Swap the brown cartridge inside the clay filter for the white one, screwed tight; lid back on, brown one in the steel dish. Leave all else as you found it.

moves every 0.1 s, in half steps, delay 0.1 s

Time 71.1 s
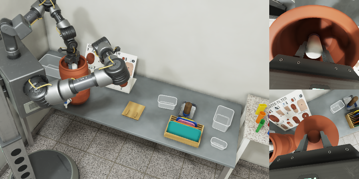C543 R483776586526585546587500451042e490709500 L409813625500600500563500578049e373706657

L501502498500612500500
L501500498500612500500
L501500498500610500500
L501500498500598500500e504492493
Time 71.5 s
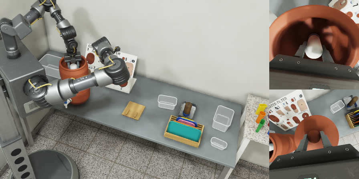C543 R483776586526585546587500451042e490709500 L409813625500600500600500508049e373706657

L501500498500578500500
L500500497500546500500
hold
hold
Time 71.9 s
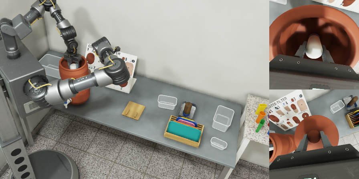C543 R483776586526585546587500451042e490709500 L410813625500600500593500464049e373705656

L500500497500500500500
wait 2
L500500497500498500514
hold
L498500499500494500500
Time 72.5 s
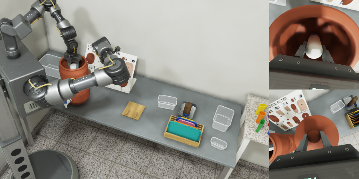C543 R483776586526585546587500451042e490709500 L410813624500600500593500462061e373705656

L497498500500488500500
L497498500500476500500
L498500499500460500500
L498500499500436500500e499502502
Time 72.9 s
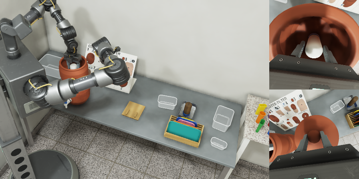C543 R483776586526585546587500451042e490709500 L409813624500600500596500471063e373705657

L498500499500416500500
L498498499500400500500
L500500500500394500500
L499500502500390500500e499506504
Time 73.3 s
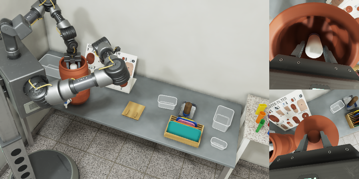C543 R484776586526585546587500451042e490709500 L409813624500600500593500536063e373707658

L499500502500390500500
L498498499500390500500
L498500499500390500500
L498500499502388501500e500506503
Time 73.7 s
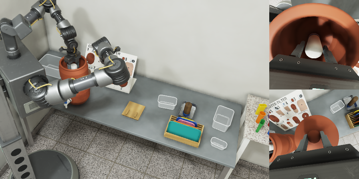C543 R483776586526585546587500451042e490709500 L409813624500600500550500587063e372708659

L498500499500388500500
L500498500500390500500
L498498499500390500500e500506503
L498500499502390501500
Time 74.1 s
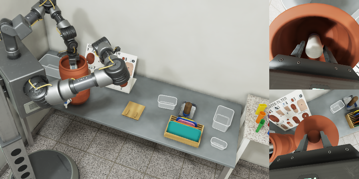C543 R483776586526585546587500451042e490709500 L410813624500600500463500593063e372710660

L498500499502390501500
L500500500500390500500
L500500500500390500500e496506505
L499500502500390500500
